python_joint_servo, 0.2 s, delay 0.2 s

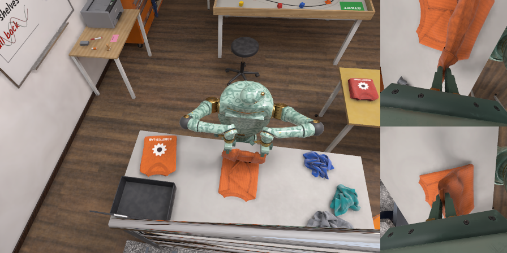R joints 130 30 -87 113 145 -115 32, 444 -88 273, 18 0 -98, -98 0 -18, 8. L joints 140 37 -97 116 147 -109 23, 441 134 282, 18 1 -98, -98 -1 -18, 8. Torso joints 231. Base. Camera 1179 -74 1766, -51 -17 -85, -18 98 -9
right.servo_j([2.260, 0.518, -1.527, 1.969, 2.535, -2.011, 0.565])
right.gripper.move(0.008)
left.servo_j([2.435, 0.653, -1.699, 2.024, 2.573, -1.896, 0.393])
left.gripper.move(0.008)
torso.move(0.231)
base.move(0.000, 0.000, 0.000)

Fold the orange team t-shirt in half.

right.servo_j([2.259, 0.517, -1.527, 1.967, 2.534, -2.012, 0.564])
left.servo_j([2.433, 0.653, -1.699, 2.021, 2.574, -1.897, 0.391])
left.gripper.move(0.005)
base.move(0.003, 0.000, 0.001)
